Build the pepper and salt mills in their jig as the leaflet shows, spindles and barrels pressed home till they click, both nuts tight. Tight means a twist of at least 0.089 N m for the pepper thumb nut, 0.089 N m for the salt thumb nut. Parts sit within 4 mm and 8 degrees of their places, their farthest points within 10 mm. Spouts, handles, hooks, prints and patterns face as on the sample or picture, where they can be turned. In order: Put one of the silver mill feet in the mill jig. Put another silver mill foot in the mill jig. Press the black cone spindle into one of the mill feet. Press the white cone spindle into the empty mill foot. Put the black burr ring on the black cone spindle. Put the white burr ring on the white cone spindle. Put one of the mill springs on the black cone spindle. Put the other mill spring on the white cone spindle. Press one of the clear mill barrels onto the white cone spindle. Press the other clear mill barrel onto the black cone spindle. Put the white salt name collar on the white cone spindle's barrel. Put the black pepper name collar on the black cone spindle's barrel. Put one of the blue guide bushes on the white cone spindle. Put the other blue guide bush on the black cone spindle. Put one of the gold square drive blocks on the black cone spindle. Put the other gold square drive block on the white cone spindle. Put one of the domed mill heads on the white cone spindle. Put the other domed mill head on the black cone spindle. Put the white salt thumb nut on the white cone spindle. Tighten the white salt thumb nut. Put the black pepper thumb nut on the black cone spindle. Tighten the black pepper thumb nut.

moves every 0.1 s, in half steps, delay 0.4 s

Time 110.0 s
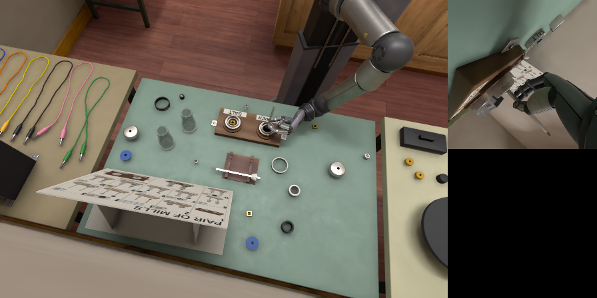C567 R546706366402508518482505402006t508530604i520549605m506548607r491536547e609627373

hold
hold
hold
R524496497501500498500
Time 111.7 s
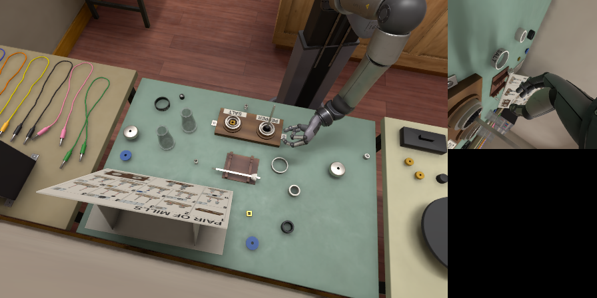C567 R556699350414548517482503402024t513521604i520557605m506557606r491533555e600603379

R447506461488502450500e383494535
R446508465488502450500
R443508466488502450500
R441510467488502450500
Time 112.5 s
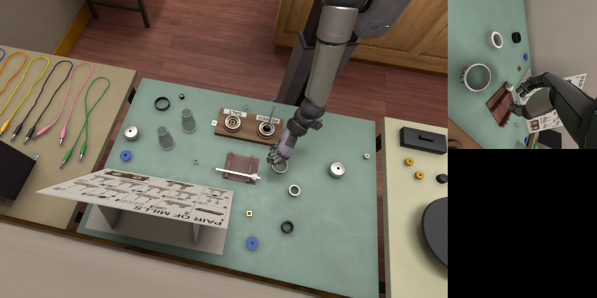C567 R542702334453588510481501402024t513521604i520557605m506557606r491533555e567596388

R423512477489502453500
R420512480489502455500
R431510485490502464500
R445506489492500472500
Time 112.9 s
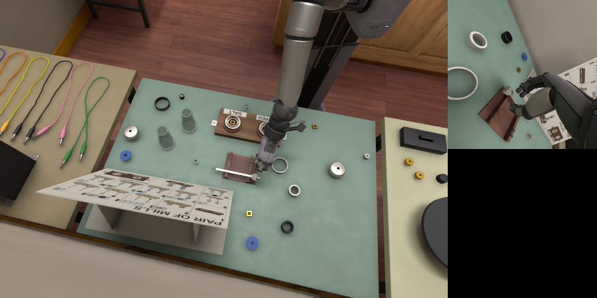C567 R533705329479598505479500402024t513521604i520557605m506557606r491533555e552601394

R466502496495500484500
hold
hold
hold
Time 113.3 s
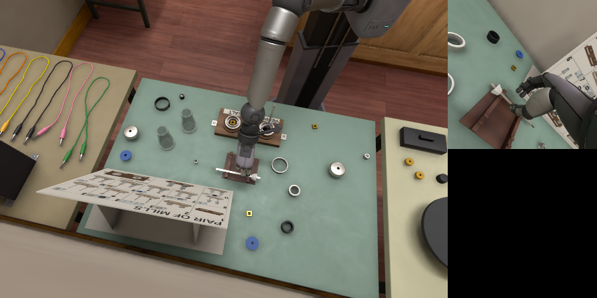C567 R521707325504600499478500402024t513521604i520557605m506557606r491533555e543610397

R502498501500500500500
hold
hold
hold
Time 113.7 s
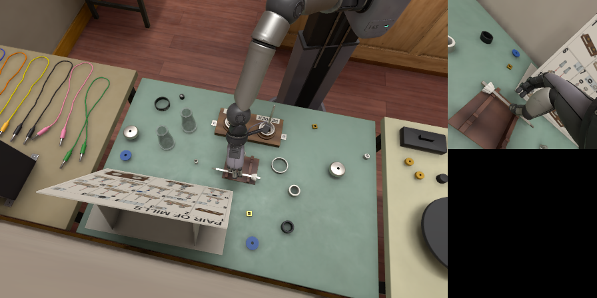C567 R517708324511599497478500402024t513521604i520557605m506557606r491533555e541614397

R504516499
R506536500
R509550498
R508552500
R508542500
R506532500
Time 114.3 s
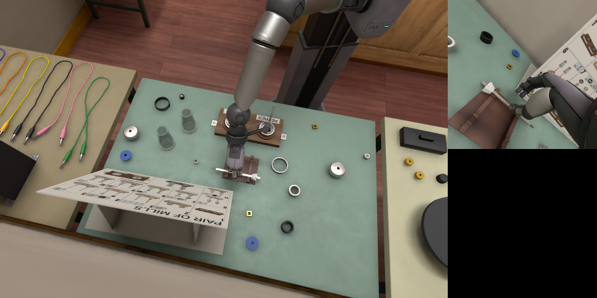C567 R517708324512599497478500402024t513521604i520557605m506557606r491533555e541615397

R504518501
hold
hold
hold
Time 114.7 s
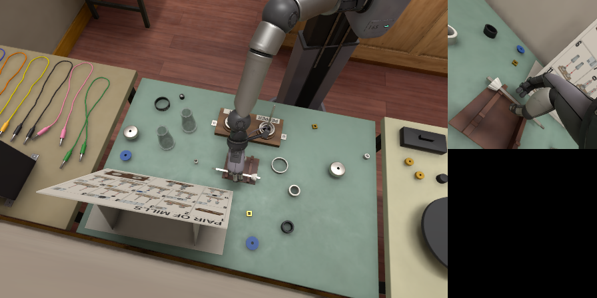C567 R518716324512599497478500402024t513521604i520557605m506557606r491533555e539621396

Rt500504500i500497500m500495499
Rt500505500m500494499
Rt500505500i500497500
Rt500504500i500496500m500495500
Rt500504500
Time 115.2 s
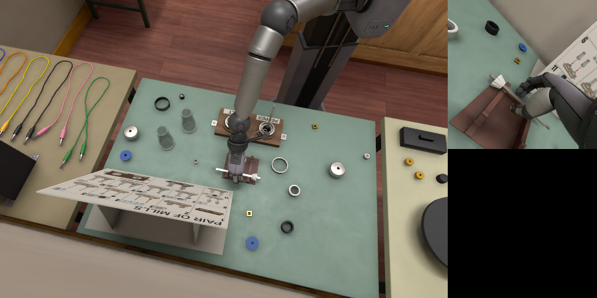C567 R518719324512599497478500402024t513521604i520557605m506557606r491533555e539623396

Rt500504500i500496500m500496500
Rt500504500i500496500m500495500
Rt500504500i500496500
Rt500504500i500496500m500501500
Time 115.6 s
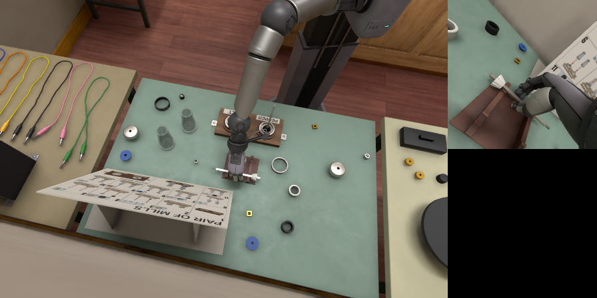C567 R518719324512599497478500402013t513526604i520554605m506551605r491533555e539623396

Rt500499500i500496500
Ri500496500
Rt500505498i500499499m499497499
Rt501513496i499497498m499493498r500501499
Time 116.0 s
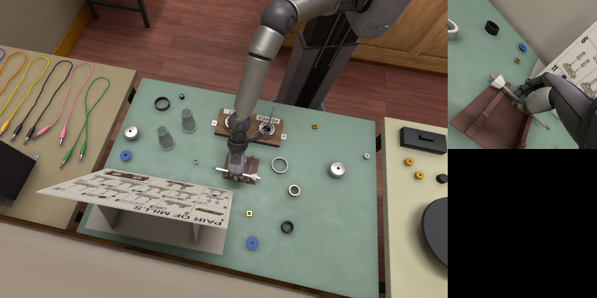C567 R518719324512599497478500402005t513530605i520549605m506547605r491533555e539623396

Rt502518494i498494497m499491497r500500497
Rt502517494i498492497m500492496
Rr500500498
Rt501515494m499491496r500500498
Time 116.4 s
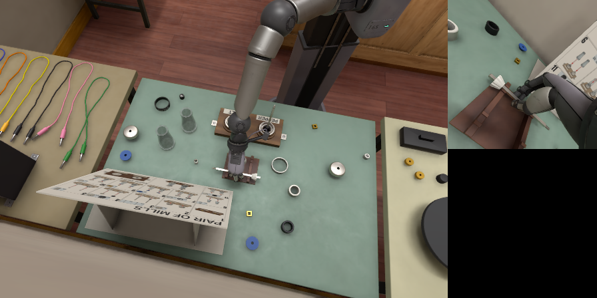C567 R518718324512599497478500402005t513530605i520546605m505548605r491533555e539623396

Rm499492496r500500498
Rr500500498
hold
Rr500501498
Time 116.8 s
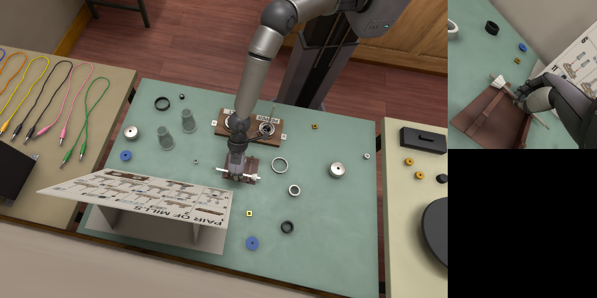C567 R518719324512599497478500402001t513533604i519547605m506546605r491534552e539623396

Rr500498500
hold
hold
Rr500498501
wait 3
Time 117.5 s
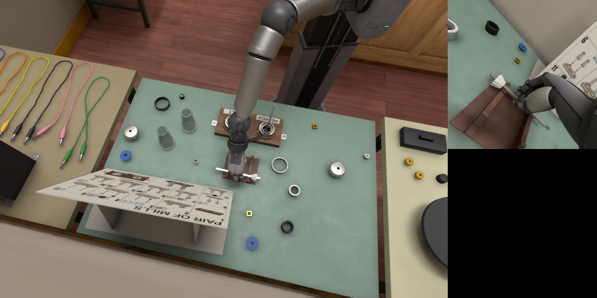C567 R518719324512599497478500402001t513533604i519546605m506546605r491531550e539623396

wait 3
R502494501
R502488501
R502480501
R502474501
R504468501501500502500
R504458501503500505500
R503434503505500518500
R498406506507500531500
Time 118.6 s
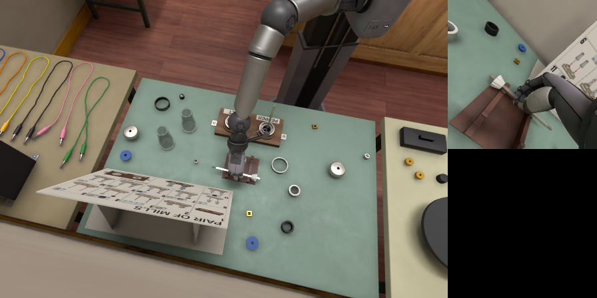C567 R518717324512599497478500402001t513533604i519547605m506546605r491530551e539622396

R494388513508500542500
R487386521509500547500
R482394530510500549500
R479402535512500550500
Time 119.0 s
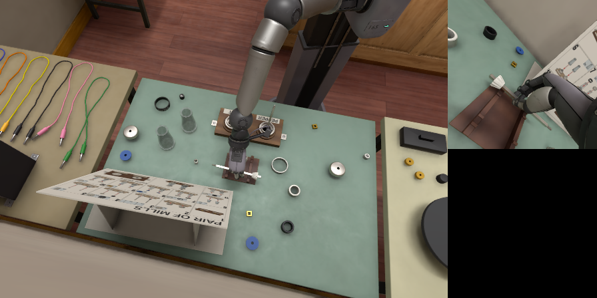C567 R518712324509600498478500402001t513533604i519547605m506546605r491530551e541616396

R478412544512502550500
R481420549512502550500
R481430555510500549500e567446512
R481436561510500549500e555454517
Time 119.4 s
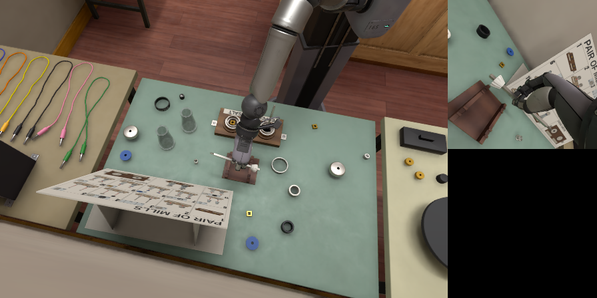C567 R516695326485599503479500402001t513533604i519547605m506546605r491530551e552600395

R482446568512500550500e546460520
R484452573512500550500e542466519
R487462578513500548500
R488468580512500550500
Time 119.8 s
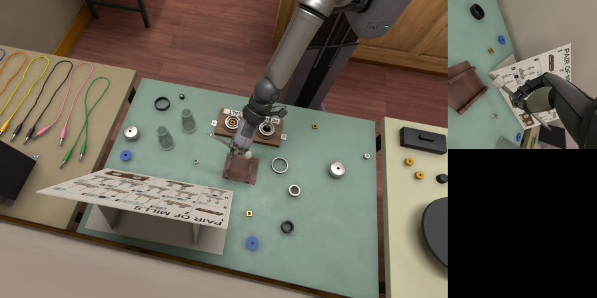C567 R512681334459591509478500402001t513533604i519547605m506546605r491530551e565589396

R491480585510500549500
R494490588510500549500
R499504592511502547500
R506518592513502548500e511526464
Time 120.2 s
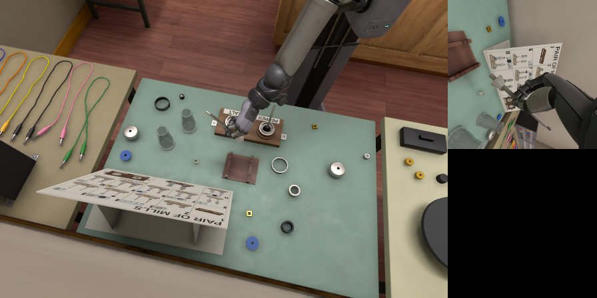C567 R508673345436576514479500402001t513533604i519547605m506546605r491530551e571583399

R516540586512502550500
R525560577512500550500
R534578559511500547500
R541588538509498545500
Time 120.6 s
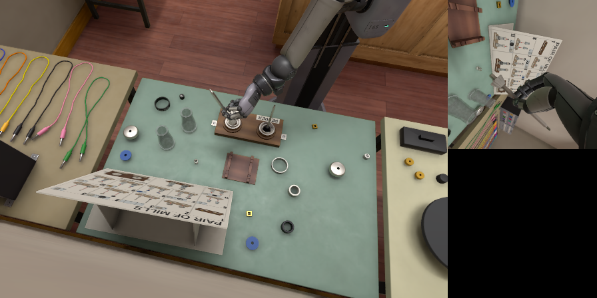C567 R506671359418555518479500402001t513533604i519547605m506546605r491530551e575581400

R540580520508500536500e503624421
R533566508506500527500e502602444
R522540503504500516500
hold
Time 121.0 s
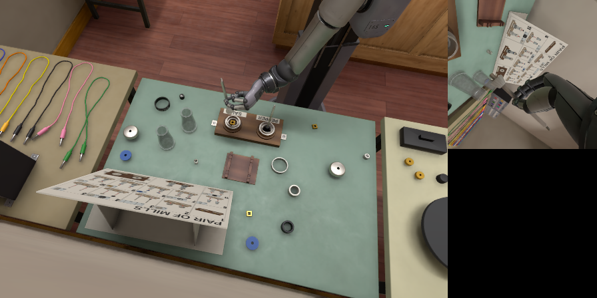C567 R508678371407530521478500402001t513533604i519547605m506546605r491530551e576592388

hold
hold
hold
R501502502502494501500
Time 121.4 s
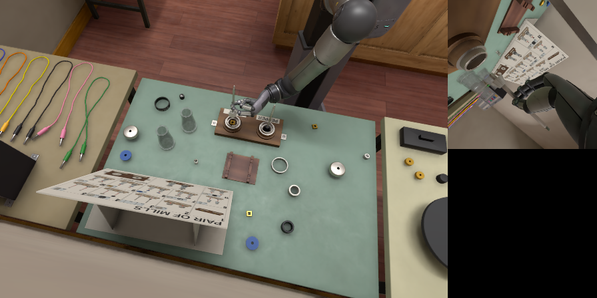C567 R513689373403513522478500402001t513533604i519547605m506546605r491530551e577609377

R501506502504490499500
R501516502504490499500
R501522502504492499500
R501528502
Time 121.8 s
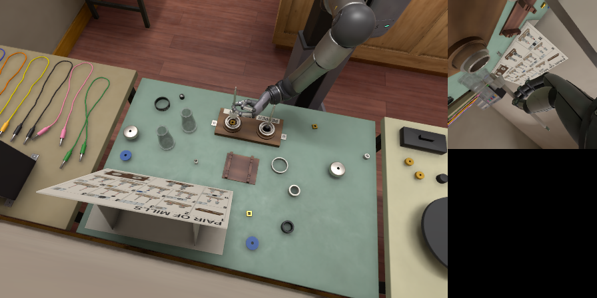C567 R514690373403512521479500402001t513533604i519547605m506546605r491530551e577610376

R502530501
R502532501
R502532501
R502530501
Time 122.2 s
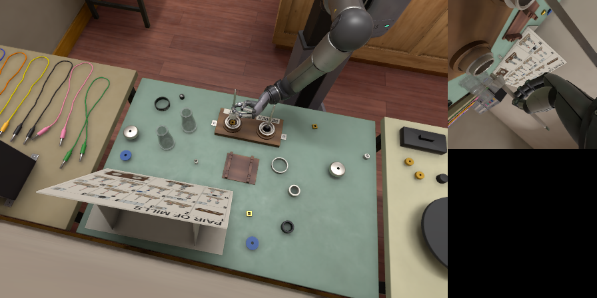C567 R514693373402512517484503401001t513533604i519547605m506546605r491530551e577613376

R502526501
hold
hold
hold
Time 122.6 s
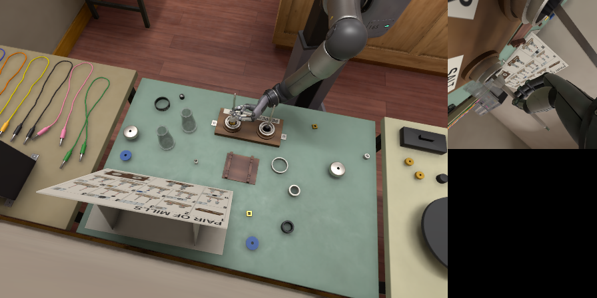C567 R514698373402512516484503401001t513533604i519547605m506546605r491530551e576618374

hold
R501500502t500506498i500498499m499497499r500503505
R501504502t502522490i498490496m499490495r500503503
R501508502t505535478i497483491m498483489r500502501
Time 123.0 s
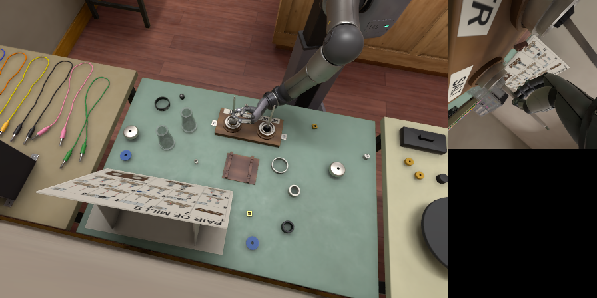C567 R514701373402512516484503401001t513533604i519547605m506546605r491530551e576622373

R502510501t506539474i496480489m498480487r500500497
R502512501r500500498
R502512501t506537475r500500498
R502514501r500500498
R502516501
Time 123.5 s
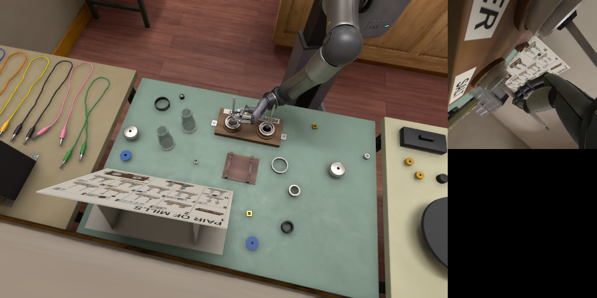C567 R514702374402512516484503401000t513534604i518547605m506546605r491533553e576623373

R502520501r500501498
R502522501
R501524502
R501524502t512537475r500501499
